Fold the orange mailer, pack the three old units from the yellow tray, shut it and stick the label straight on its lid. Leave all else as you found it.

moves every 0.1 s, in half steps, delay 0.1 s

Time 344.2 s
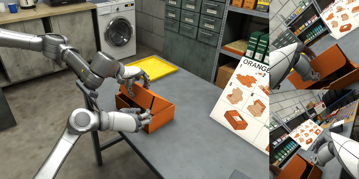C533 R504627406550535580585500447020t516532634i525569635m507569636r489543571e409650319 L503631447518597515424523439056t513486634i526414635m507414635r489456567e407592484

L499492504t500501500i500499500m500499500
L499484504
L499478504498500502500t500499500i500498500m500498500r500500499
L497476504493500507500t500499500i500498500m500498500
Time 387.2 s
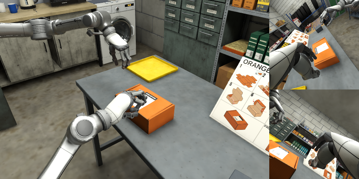C533 R501621405560562550548421539040t514523634i526579636m507579635r489544571e411643305 L480619489507600494425509566041t514478634i525421635m507421635r489457571e375586527

hold
hold
hold
hold
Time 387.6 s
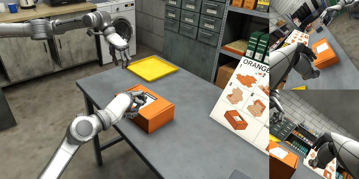C533 R501621405560562550548421539040t514523634i526579636m507579635r489544571e411643305 L480619489507600494425509566041t514478634i525421635m507421635r489457571e375586527

hold
hold
hold
hold
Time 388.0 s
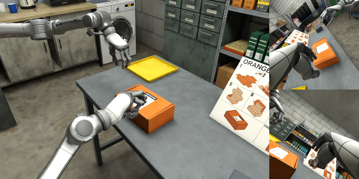C533 R501621405561562550548421539040t514523634i526579636m507579635r489544571e411643305 L480619489507600494425509566041t514478634i525421635m507421635r489457571e375586527

done
